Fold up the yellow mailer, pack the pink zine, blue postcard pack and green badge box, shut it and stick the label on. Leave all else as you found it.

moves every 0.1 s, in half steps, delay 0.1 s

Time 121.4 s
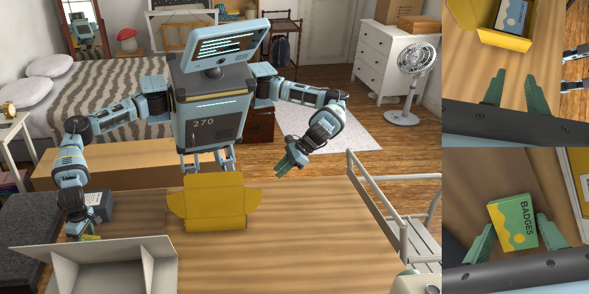C532 R369738467500600500483500401064e354663540 L544699515436577495492500600030e613661587

hold
R500500500500500500497
hold
R500500500500500500497
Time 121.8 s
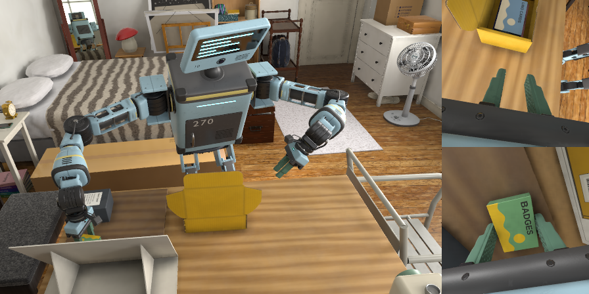C532 R369738467500600500483500401058e354663540 L544699515436577495492500600030e613661587

hold
R500500500500500500497
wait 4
R500458500
R503414499
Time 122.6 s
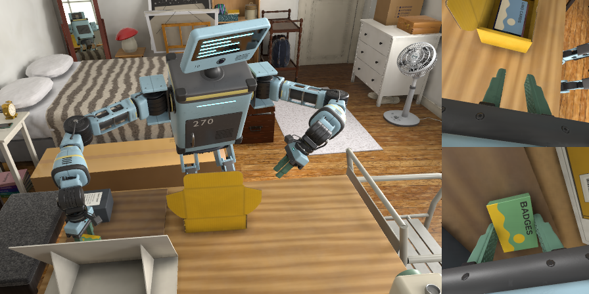C532 R369738467500600500483500401054e353662541 L544699515436577495492500600030e613661587

R510396506e487468513
R524406519500498500500
R551434540500494500500
R579462559500492500500
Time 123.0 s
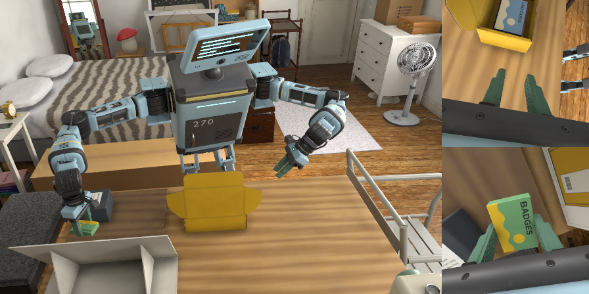C532 R372717470500600499484499401054e350657545 L544699515436577495492500600030e613662587

R590484571500490500500
R596492574501490498500
R597498575503490499500
R597498575503490499500
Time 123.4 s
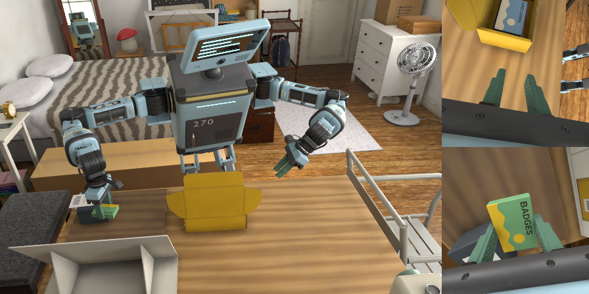C532 R389713483500600499490499400054e347657549 L544699515436577495492500600030e613662587

R598498573501490498500e507492488
R602498571501490498500
R608500558501492498500
R612504542503492499500
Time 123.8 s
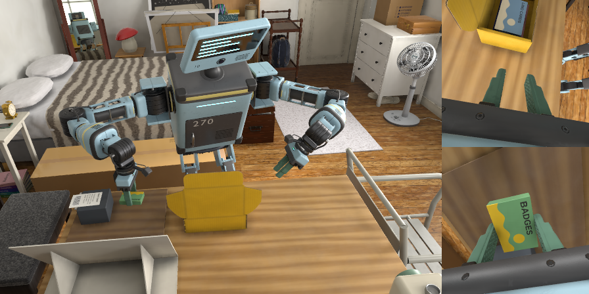C532 R413713501500600499498499400054e351656544 L544699515436577495492500600030e613661587

R618502522500492500500e569490420
R620502509500494500500e581490416
R622502503501496498500e591492419
R619504500501496498500e598496426
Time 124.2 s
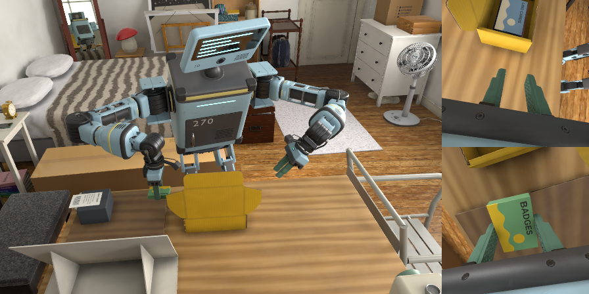C532 R438713505499600500503500400054e367654527 L544700515436577495492500600030e613662587

R619502497498494499500e603498434
R616506497500494500500e610500442
R611508494e602502454
R602510489499498497500e598504466
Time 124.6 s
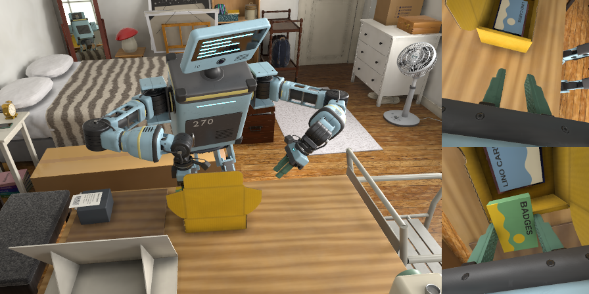C532 R464714505499600500507500400054e390654514 L544699515436577495492500600030e613661587

R595518485e591510473
R585516483
R551512489
hold
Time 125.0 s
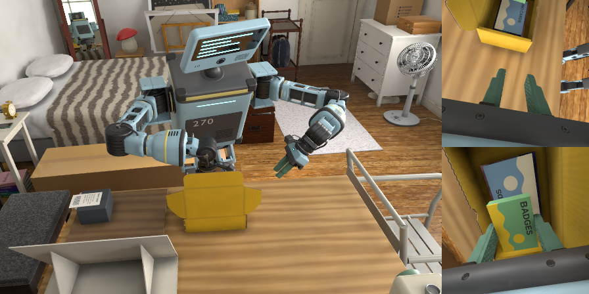C532 R481717503500600500507500400054e405655510 L544699515436577495492500600030e613661587

R498500499
hold
R500504500
R500528500
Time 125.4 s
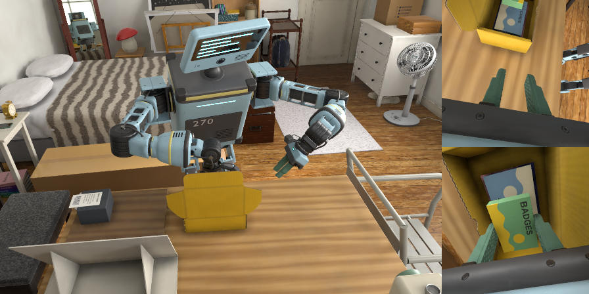C532 R484718502500600500507500400054e407656510 L544699515436577495492500600030e613661587

R499552502
R499564502
R500560500
R500550500
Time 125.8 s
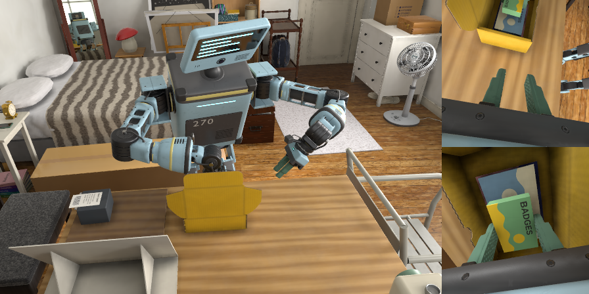C532 R484727502500600500507500400054e407661510 L544699515436577495492500600030e613661587

R500536500e507512500
R500520500
hold
hold
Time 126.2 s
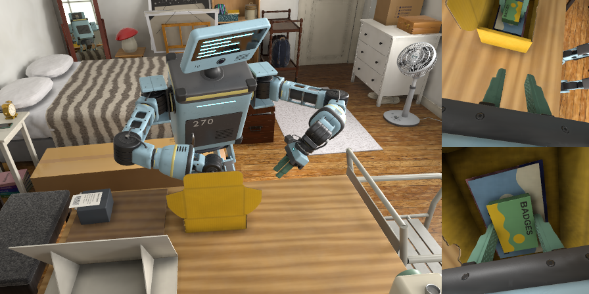C532 R484734502500600500507500400054e408664510 L544699515436577495492500600030e613661587

hold
R500504500500500500509
hold
hold
hold
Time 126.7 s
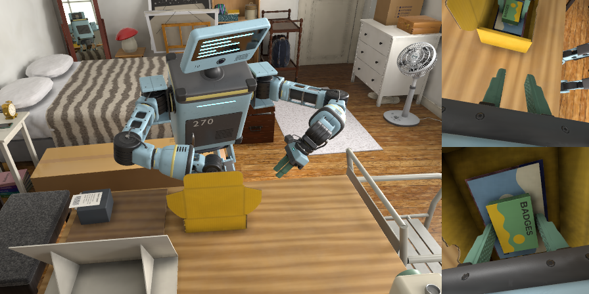C532 R484735502500600500507500400063e408665510 L544699515436577495492500600030e613662587

hold
hold
R500458500
R499420502
R489406503499500497500
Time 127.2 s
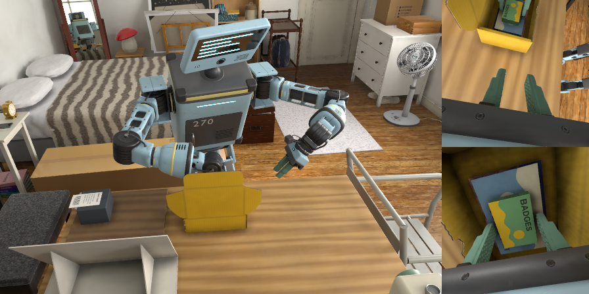C532 R484727502501600500507500400063e407661510 L544699515436577495492500600030e613661587

R474416505501500494500
R441440509503500483500e412474522
R412466515504500474500
R399474512502500469500
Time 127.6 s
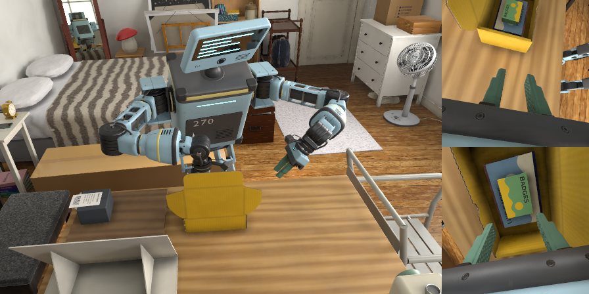C532 R475714504509600501508500400063e397655512 L544699515436577495492500600030e613661587

R400472507503500467500
R404464501503500464500
R402462497504500463500
R401460494504500463500
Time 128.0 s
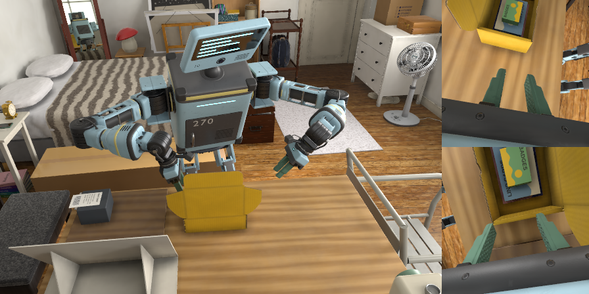C532 R450706504537593503508500400063e359658534 L544699515436577495492500600030e613661587

R404460493504500463500
R405460492504500463500
R409460492503500464500
R442474495502500478500
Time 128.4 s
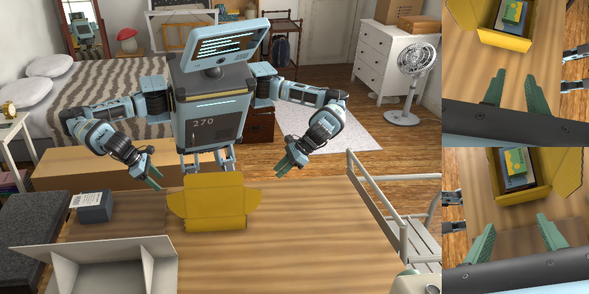C532 R430697503561579504507500400063e343657557 L544699515436577495492500600030e613661587

R479492499501500491500
hold
hold
hold
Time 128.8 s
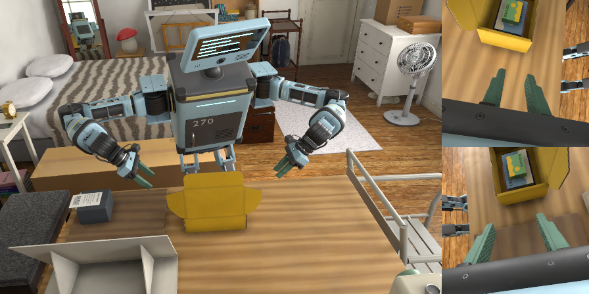C532 R427696502564576505507500400063e342657560 L544699515436577495492500600030e613661587

hold
B498498498
B494493492
B489486484
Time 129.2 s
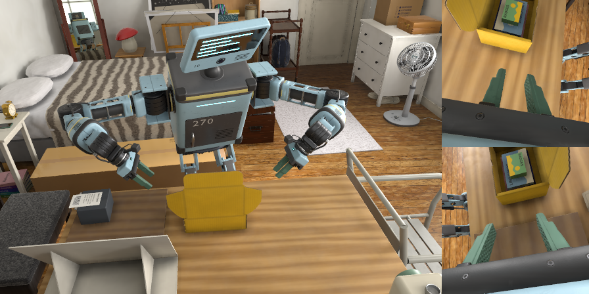C532 R426696503564577505507500400063e342657560 L543699515436577495493500600030e612661587

B483478476
R495500501 B479472470
B476469466
B475469465
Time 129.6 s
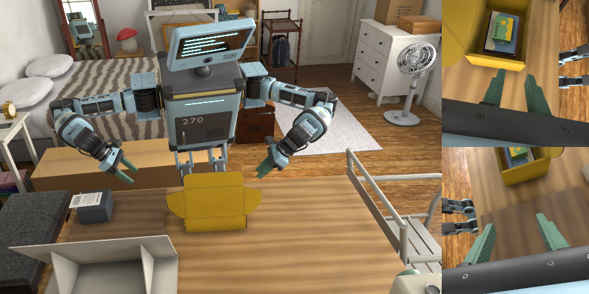C532 R402696513564577499498500400063e322657578 L519699515436577501502500600030e594661580

B476470466
B479473470
B483478475
B488485482
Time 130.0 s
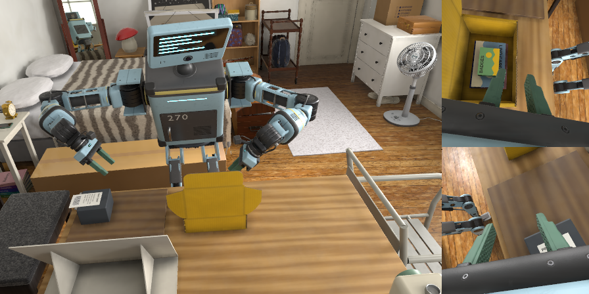C532 R377696527564576493489500401063e305657598 L494699517436577507511500599030e576661576

B494492491
hold
hold
hold
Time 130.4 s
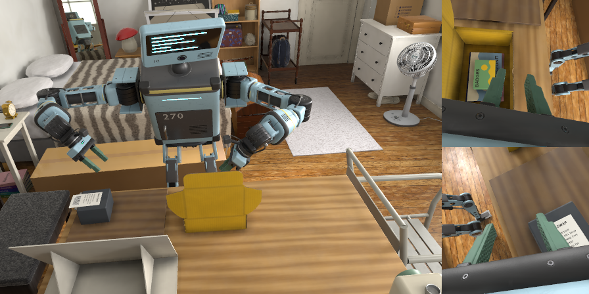C532 R374696529564577492487500401063e302657602 L490699518436577508512500599030e572661575

hold
hold
hold
hold
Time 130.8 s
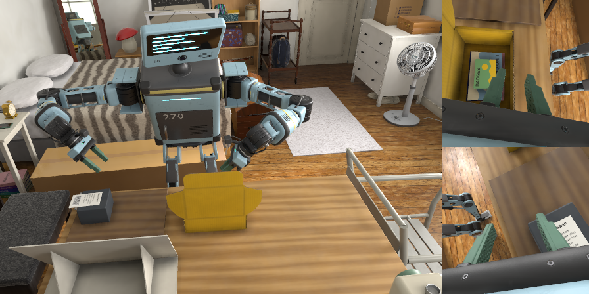C532 R374696529564577492487500401063e302657601 L491699518436577508512500599030e573661575

R537498473500498500472 L523496481500496500504
R572496446 L545492464500494500500
R590496433502498501500 L556492454502492501500
R589496434502498501500 L556494454503492499500
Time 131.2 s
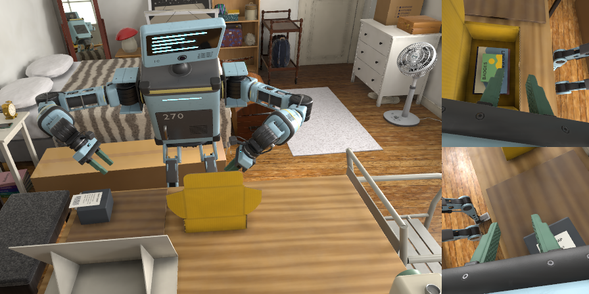C532 R384695522564577493489500401042e304658592 L497698513436577506509500600034e573661575

R585496437502496501500 L555492456503494499500
R585496437e556500407 L552490457500494500500
R589496434500498500500e563496412 L553492455500492500500e492490490
R587494433500498500500e569496416 L555492456501492498500
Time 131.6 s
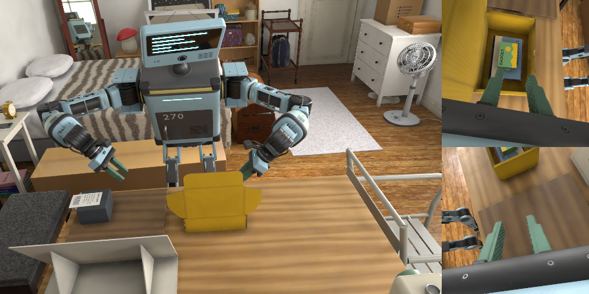C532 R405694506564577496491502400035e319660566 L510696502435576503503498600034e571660573

R586494435501498498500e575498422 L555490456501492498500
R585496437500498500500e582498426 L554494458503492499500
R585494437500498500500e584498434 L553492455500492500500
R588496436500498500500e595496436 L555492456501492498500
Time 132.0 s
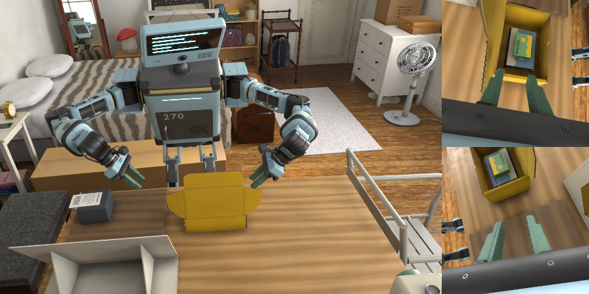C532 R424693492564577498493503400035e336659550 L522694493435576501498497600034e567659569

R586496435500496500500e600496443 L555492456501492498500
R581494439e599494452 L552490457501492498500
R548498463 L532498475
R517496487500500500500
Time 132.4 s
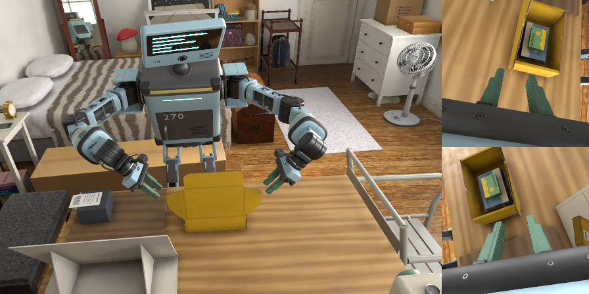C532 R440692481564577500496504400035e353658541 L531693486436576499493496600034e561657564

L500500500
R497500501
hold
hold
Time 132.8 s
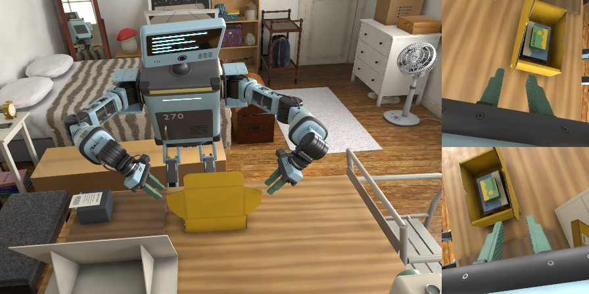C532 R440692481564577500496504400035e356658540 L532693485436577499493496600034e560657563

hold
L500498500
L500498500
hold
hold
